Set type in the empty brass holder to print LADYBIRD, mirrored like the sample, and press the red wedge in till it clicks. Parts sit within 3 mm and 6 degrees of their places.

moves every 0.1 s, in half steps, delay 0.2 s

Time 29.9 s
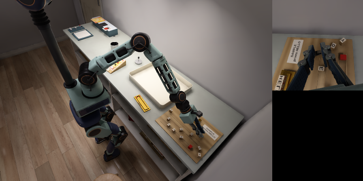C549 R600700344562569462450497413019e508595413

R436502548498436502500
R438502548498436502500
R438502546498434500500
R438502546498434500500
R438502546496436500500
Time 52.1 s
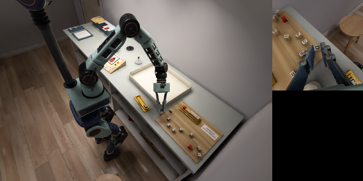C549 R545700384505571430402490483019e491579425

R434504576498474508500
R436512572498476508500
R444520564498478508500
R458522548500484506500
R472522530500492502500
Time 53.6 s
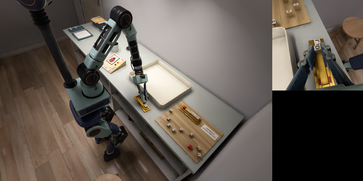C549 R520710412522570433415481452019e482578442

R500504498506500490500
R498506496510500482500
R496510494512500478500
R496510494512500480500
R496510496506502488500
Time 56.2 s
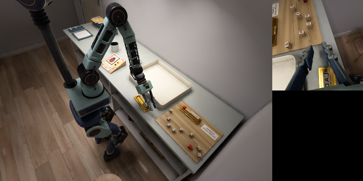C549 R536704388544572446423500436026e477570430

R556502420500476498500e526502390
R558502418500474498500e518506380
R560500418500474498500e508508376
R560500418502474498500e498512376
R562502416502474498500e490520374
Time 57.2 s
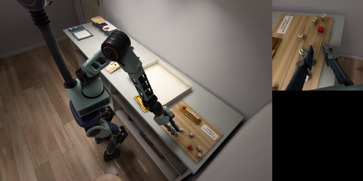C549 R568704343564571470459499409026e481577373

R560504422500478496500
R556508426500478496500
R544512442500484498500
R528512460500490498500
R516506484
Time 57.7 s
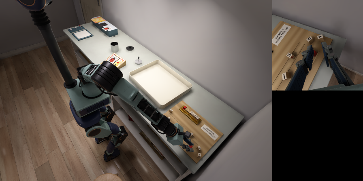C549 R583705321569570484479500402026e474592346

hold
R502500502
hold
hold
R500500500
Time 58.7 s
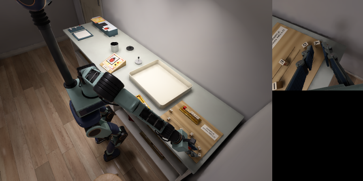C549 R589710317570570487482500402026e476601340

R522522498
R516516498
hold
hold
R500498500500500500486
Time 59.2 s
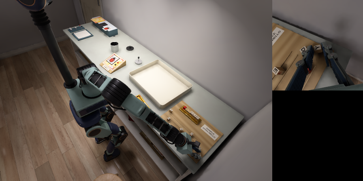C549 R596716316570570487482500402026e482609340

R500500500
hold
hold
hold
R500500500500500500492
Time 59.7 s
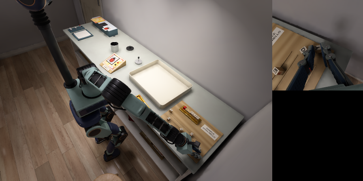C549 R596716316570570487482500402019e482609340

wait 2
R500476500
R496452504
R482436522500504500500
R466438544500508500500
R452454566498512502500
R442476578496516502500
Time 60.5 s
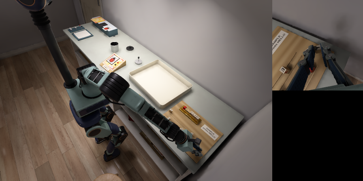C549 R594707318571569486481500402019e480601344

R436492582496522502500
R434498582496524504500
R436500580494522504500
R436502582494522504500
R434502582496524504500
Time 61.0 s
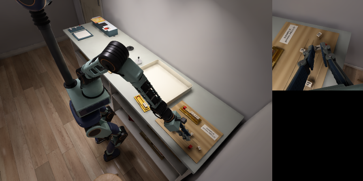C549 R576700341566569471463497407019e481578370

R434502582496524504500
R434500582494524504500
R436502582494522504500
R436502584496522506500
R436502586496524506500
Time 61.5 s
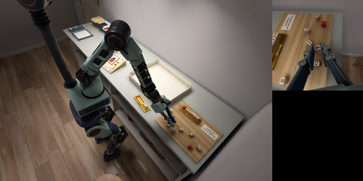C549 R560700361558569456446492416019e483572388

R436502584496524504500
R434502584496522504500
R434502584496522506500
R434502586496524506500
R436504586498524504500
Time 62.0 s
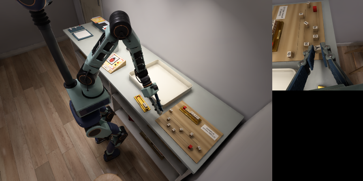C549 R543700384545569443430487430019e484570405

R436506586498522504500
R440512582498520506500
R446522574498518506500
R458526558498514504500
R474522538500508502500
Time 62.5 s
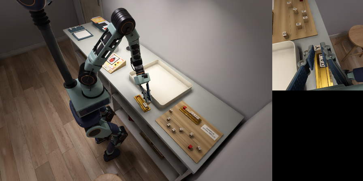C549 R525701406530569434418483446019e487574419

R486514518
R496504504500502500500
hold
hold
R500516500
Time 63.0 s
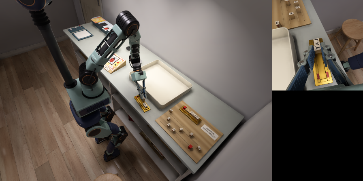C549 R518705415524568431414481452019e491579426

R500532500
R502534500
R502526500502498500500
R502514500e512510498
R502506500502500498500e508506496
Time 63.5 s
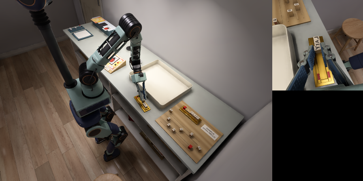C549 R518711415523568431414481452019e495584428

R500506498506500492500
R496508496510500484500
R496506498508500484500
R498504498504500490500
R498504498504500494500
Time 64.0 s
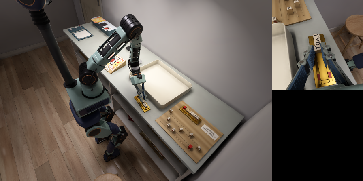C549 R518713414530570435414490451019e495583429

R492510492e472492546
R492512490500500496500e438486596
R496500496502502492500e414484610
R500500498504502494500e428492582
R502502500e460502548
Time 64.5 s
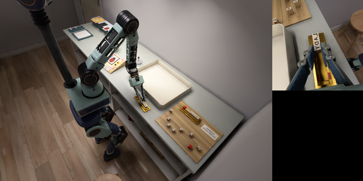C549 R517715414534569437414497450019e488581439

Re484504524
hold
hold
R500504498500500500511
hold
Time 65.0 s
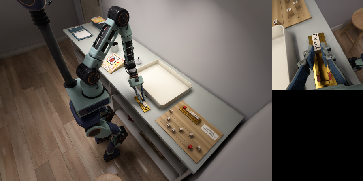C549 R517715414535570437413500451019e477580451

R500502500
hold
hold
hold
R502478498
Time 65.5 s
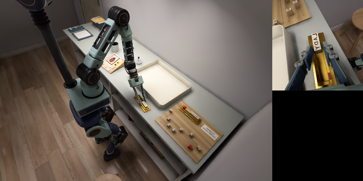C549 R517716413535570437413500451030e478581451

R506454496500498500500
R520434488502488500500
R542426480502478500500
R564440472500464500500
R582458468500450502500
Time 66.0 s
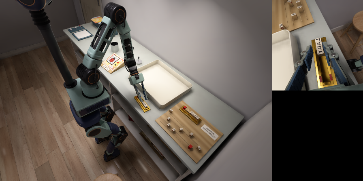C549 R520707413538570439415500447030e472573444

R586478470500446502500
R582492472502446502500e518490438
R574500476502446502500e530494422
R566502478502448500500e528498418
R554502482502450500500e522502420
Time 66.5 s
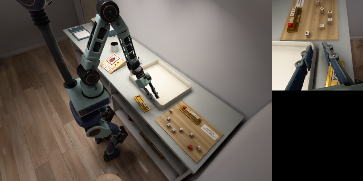C549 R540696404558571461445499416030e469564427

R538502484502456500500e514502414
R528502486502460500500e508502408
R522502488502462502500e502504404
R516502488502462502500e496506398
R510500486502462500500e488510396
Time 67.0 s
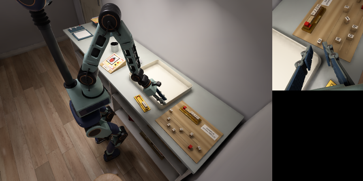C549 R554697398569572492489499401030e473565400

R508500486502462500500e480518390
R508504486502460502500e476528378
R510508486504458502500e470544364
R510510484504458502500e462564348
R516518482502458500500e456598332
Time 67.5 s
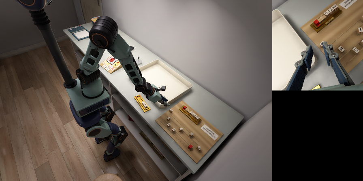C549 R557697394565574516525499403030e468570369

R526526478500458498500e456636326
R530528476500462498500e462654350
R526526482502470500500e478634398
R518526488502478500500
R510516496500488500500
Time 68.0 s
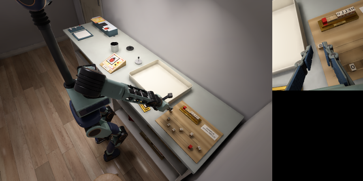C549 R562702389555574537556500417030e459596335

R502506500
R500500502
hold
R502504504
R510520514
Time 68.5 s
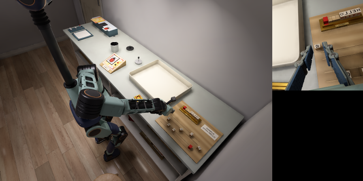C549 R564706387551575543565500424030e458610327

R516534522
R518536522
R516528516
R514524512
R512518510
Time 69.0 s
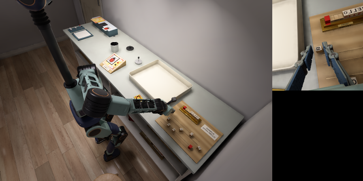C549 R568713392551574543565500424030e467611330

R506510506
R502502502e506494506
Re504496504
R500500500500500500482
hold
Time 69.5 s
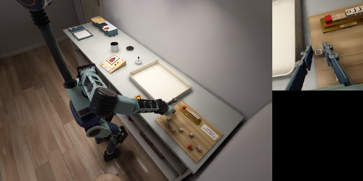C549 R570716393551574543564500424030e470611332

hold
hold
hold
R500500500500500500492
hold
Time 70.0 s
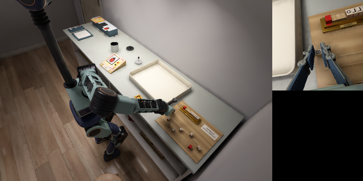C549 R570716393551574543564500424019e470611332

hold
R500478500
R496456502
R482436506500492500500
R466428514498484498500
R446436520498468496500
R428454528498454494500
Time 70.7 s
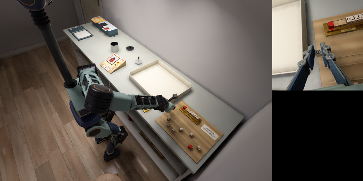C549 R567705394550575545567500426019e466607332

R426474528498446494500e448574454
R428490528498442494500
R430498528498440494500
R430500526500440492500
R430502526500440492500e502558486
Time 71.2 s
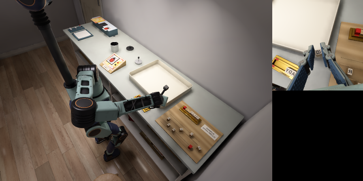C549 R548696402530574560593493463019e452617323

R430502526500442494500e512552492
R428506528500442494500e516542496
R426512528500440494500e524538500
R430526526502444494500
R438538522502452494500
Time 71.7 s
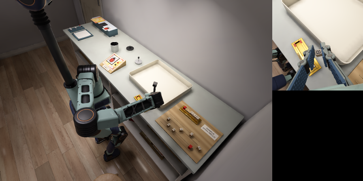C549 R529697409499574568597485517019e452631319

R452536518502466496500
R468528512500478498500
R486516504
R496506502500498500500
hold
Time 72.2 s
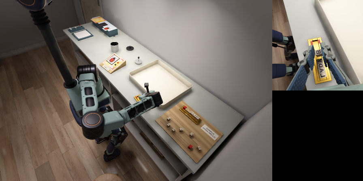C549 R515705413480573565586481548019e457638320

R500500500
R500502500
R500516498e498514498
R500530498e502522500
R500532498e502520500
R500526498
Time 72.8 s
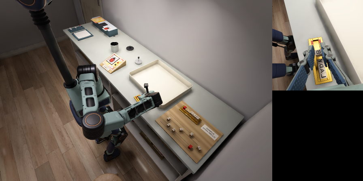C549 R515707413480573565586481548019e457640320

R498516498
R498508498498500502500
R502504498494500510500
R508508500490500518500
R510510500488500522500
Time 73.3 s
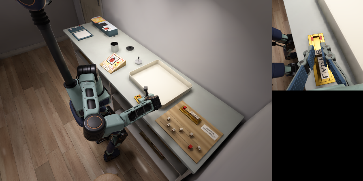C549 R515713413479573565586482548019e458643320

R510510500488500520500
R506510500492500512500e532502514
R502510500e510508504
hold
hold
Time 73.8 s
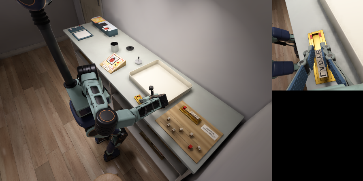C549 R517715413467574558587501549019e470640325

hold
R500504500500500500511
R500502500
hold
hold
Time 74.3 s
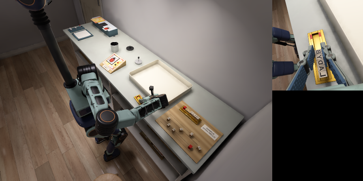C549 R517715413467574558587501549024e470640325

hold
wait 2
R500476498
R504450496500506500500
R522432486500522500500e468464490
R540426476500538500500e454466486
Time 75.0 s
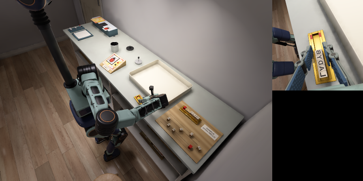C549 R517713413467574558587501549030e470639325

R546442470500552500500
R546464472502560500500
R544482474502564500500e430472486
R540492474502564500500e430470490
R538496476502564498500e436460498
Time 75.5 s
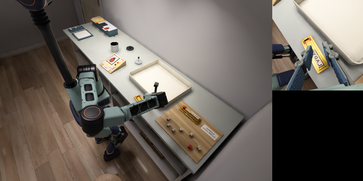C549 R527698407491575566599500513030e456628321

R536500476500564498500e446446506
R536500476500564500500e462432516
R536500476500564500500
R536502476500564500500
R536502476500564500500
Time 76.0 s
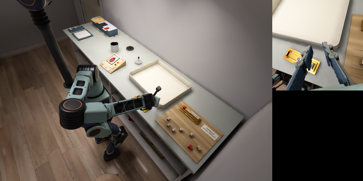C549 R538696400531574560588500453030e441615322

R536502478502564500500
R538500476502564500500e578364642
R538498472500564498500e580394646
R538496470498566498500e572430630
R536498470496566500500e568454614
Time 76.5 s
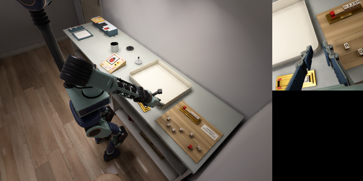C549 R548697393561573529541502409030e457575354

R534500470496564502500
R536500472496564500500
R536500474498566500500
R534502476498564500500
R534502476498564500500
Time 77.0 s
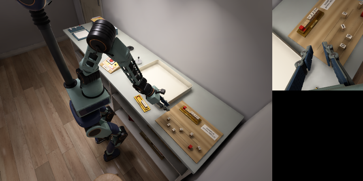C549 R557696385568573492487501401030e470568377

R534504478498564502500
R532506480500564502500
R534508480500564502500
R534510478500564500500
R532514476500564500500
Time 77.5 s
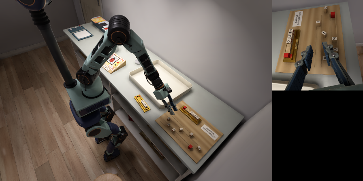C549 R566696378551572453433500426030e485572394

R532520476500564500500
R534532476498560500500
R534540476498556500500
R528536480498544498500
R518526486500530498500
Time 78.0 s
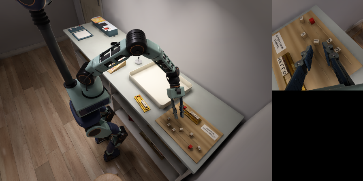C549 R576702371511572432401499483030e508596398

R510512494500514498500
hold
hold
hold
R504516486
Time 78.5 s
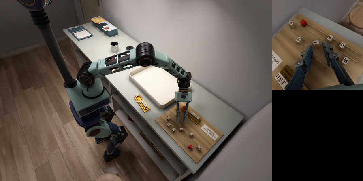C549 R580707368498572431400500503030e513604399

R506532472
R504534468
R504526472
R500524478
R500522482
